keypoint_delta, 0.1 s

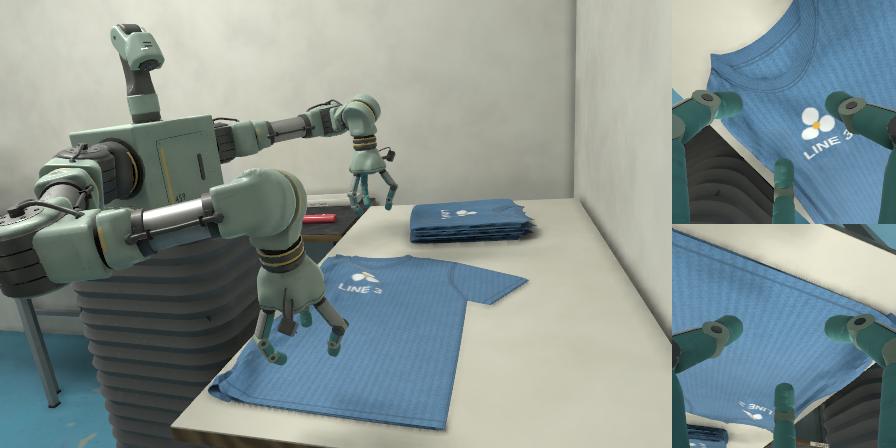R -85 345 631, 5 96 29, -88 -10 47, 70, tips 0 -43 146, 37 21 146, -37 22 147. L 58 300 1220, 0 100 0, 94 0 -34, 70, tips 0 43 146, 38 -22 146, -37 -21 146. Base. Camera 471, -3 27 96, 99 12 0

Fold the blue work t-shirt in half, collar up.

R528486519493501483496509469t500500500i500500500m500500500 L500500500t500500500i500500500m500500500 B500500500
